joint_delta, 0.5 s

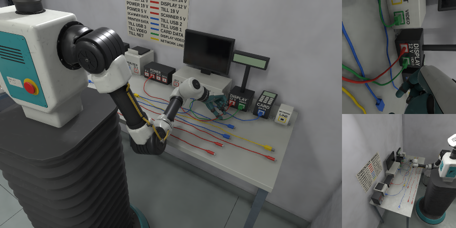R joints 4 19 95 -27 -67 3, 441 -478 62, -11 -68 -72, 99 -17 0, 17, tips 15 25 124, 15 69 125, 6 43 74, -10 40 66, -21 39 60. Torso joints 433. Base. Camera -464 -567 695, 76 28 -59, 37 -93 3

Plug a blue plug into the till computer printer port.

R500499500499500500501t500500500i500500500m500500500r500500500l500500500 B495481495
